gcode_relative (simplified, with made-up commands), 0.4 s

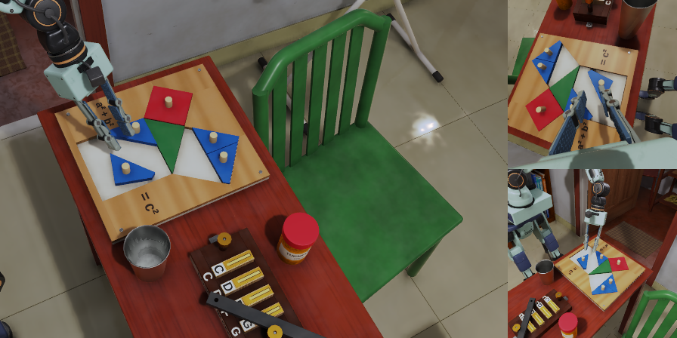R 509 50 84, 19 -44 -88, -91 -42 2, 31. Camera 307 -559 1057, 35 37 -86, 84 -53 11

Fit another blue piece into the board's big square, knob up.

G91 G1 X-4.1 Y-5.0 Z-0.8 A-4.5 B-0.8 C-10.6 S30.5
